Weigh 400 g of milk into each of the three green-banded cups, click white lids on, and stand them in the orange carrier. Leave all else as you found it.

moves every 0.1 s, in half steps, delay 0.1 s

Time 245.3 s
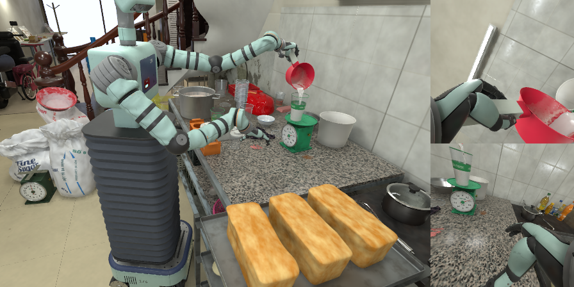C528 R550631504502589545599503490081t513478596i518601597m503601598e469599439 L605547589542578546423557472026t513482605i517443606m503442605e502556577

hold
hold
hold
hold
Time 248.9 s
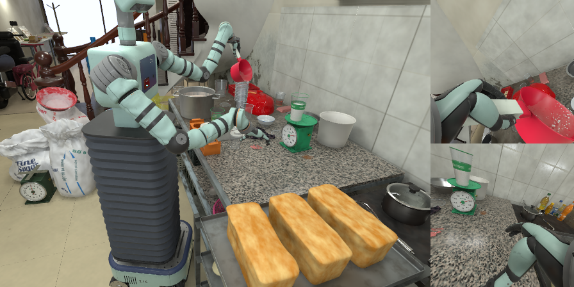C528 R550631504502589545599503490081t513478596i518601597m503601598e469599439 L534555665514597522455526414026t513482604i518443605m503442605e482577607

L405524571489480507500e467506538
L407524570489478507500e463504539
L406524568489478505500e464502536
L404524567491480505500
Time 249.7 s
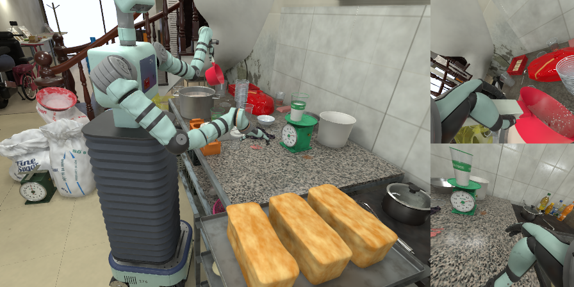C528 R550631504502589545599503490081t513478596i518601597m503601598e469599439 L493569696503600507483507402026t513482604i518443605m503442605e466578623

L422538556494482508500e445498533
L440548547494486510500
L463560533497490511500
L483572521499492513500
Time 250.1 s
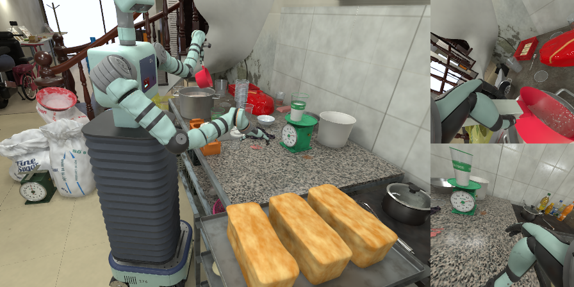C528 R550631504502589545599503490081t513478596i518601597m503601598e469599439 L476578709497600500495500400026t513482604i518443605m503442605e456577630

L503580510500496515500
L515584500502498514500
L512586497
L501578498501500502500
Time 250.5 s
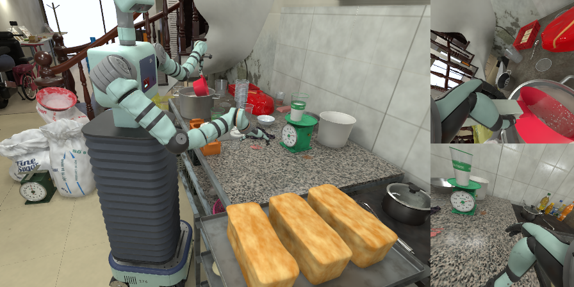C528 R550631504502589545599503490081t513478596i518601597m503601598e469599439 L475596712487599499499499400026t513482604i518443605m503442605e451583629

L495550497
L495522497
L491498498501500496500
L485482498500500492500e486502504
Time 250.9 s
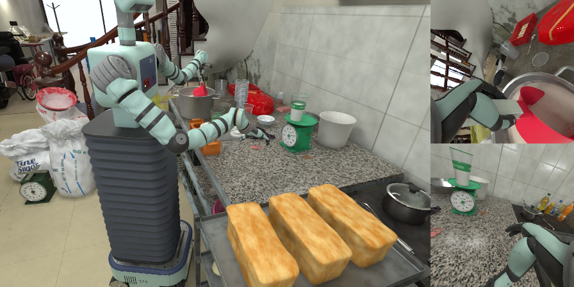C528 R550631504502589545599503490081t513478596i518601597m503601598e469599439 L476609712486599499499499400026t513482604i518443605m503442605e448587627

L487466497
L489456499501500496500
L489460499500500494500
L487468497500500492500
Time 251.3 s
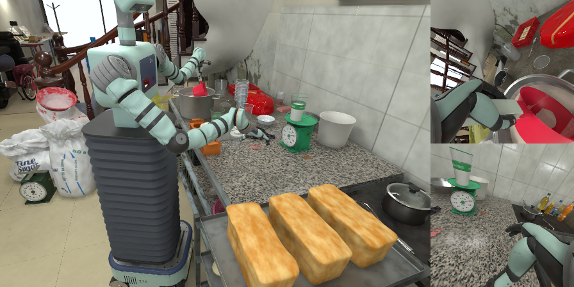C528 R550631504502589545599503490081t513478596i518601597m503601598e469599439 L474603712490600499499499400026t513482604i518443605m503442605e447587627

L473476499498500484500
L454482500497500474500
L444482500498500468500
L442478501499500465500
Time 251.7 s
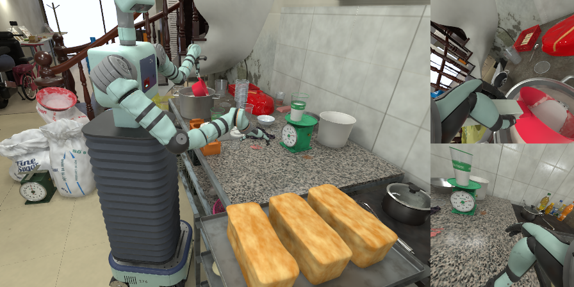C528 R551631504502589545599503490081t513478596i518601597m503601598e469599439 L468599712503600498499498400026t513482604i518443605m503442605e445588628

L451472501500500469500
L458470499499500473500
L468474498499500480500
L479478499498500486500
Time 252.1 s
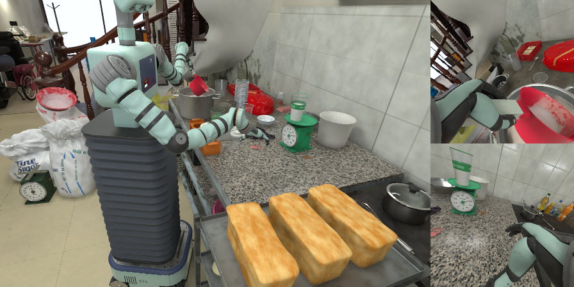C528 R550631504502589545599503490081t513478596i518601597m503601598e469599439 L458594713527596497498498400026t513482604i517443605m503442605e442589628

L485486500499500490500
L491492498
L495494497499500498500
hold
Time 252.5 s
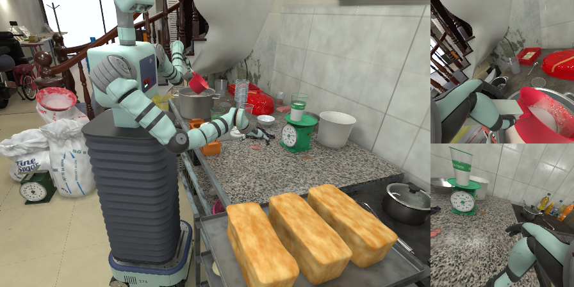C528 R550631504502589545599503490081t513478596i518601597m503601598e469599439 L456591713535594497498498400026t513482604i517443605m503442605e442588629

L497496497
hold
hold
hold
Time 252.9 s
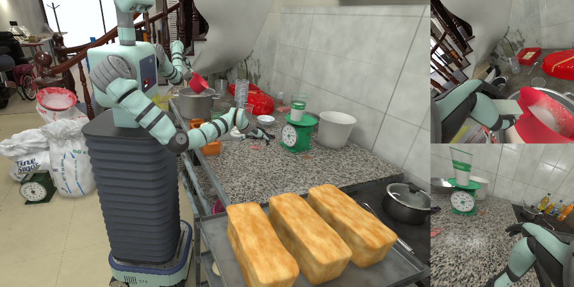C528 R550631504502589545599503490081t513478596i518601597m503601598e469599439 L456591713535594497498497400026t513482604i517443605m503442605e442588629

hold
L499494498
L499494498499500498500
hold
